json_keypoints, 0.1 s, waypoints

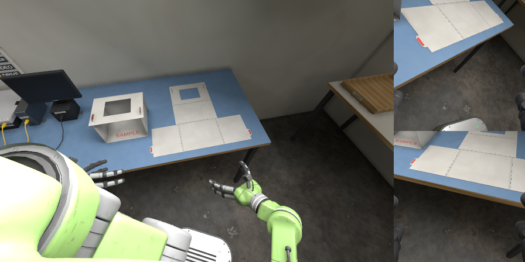R 364 -37 205, 60 62 -51, 72 -70 -1, 126, tips 18 -74 147, 18 74 147, -18 74 147, -18 -74 147. L 266 415 204, 70 -48 -53, -27 -86 43, 126, tips 18 74 147, 18 -74 147, -18 -74 147, -18 74 147. Base. Camera 97 18 848, 56 15 -81, 26 -97 0
{"right": {"points": [292.6, -111.0, 266.0, 311.6, 14.2, 205.2, 416.4, -87.5, 204.0], "thumb": [18.4, -73.8, 146.7], "index": [18.4, 73.6, 146.7], "middle": [-18.4, 73.6, 146.7], "ring": [-18.4, -73.6, 146.7]}, "left": {"points": [181.9, 473.6, 267.0, 246.0, 352.6, 235.5, 285.3, 478.2, 172.0], "thumb": [18.4, 74.0, 146.6], "index": [18.4, -74.1, 146.5], "middle": [-18.4, -74.1, 146.5], "ring": [-18.4, 74.1, 146.5]}, "base": [0.0, 0.0, 0.000]}

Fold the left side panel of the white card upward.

{"right": {"points": [293.7, -111.2, 265.7, 312.6, 14.1, 204.9, 417.5, -87.7, 203.5]}, "left": {"points": [182.9, 473.9, 266.8, 247.0, 352.9, 235.1, 286.1, 478.5, 171.6]}, "base": [63.8, -59.9, 0.191]}
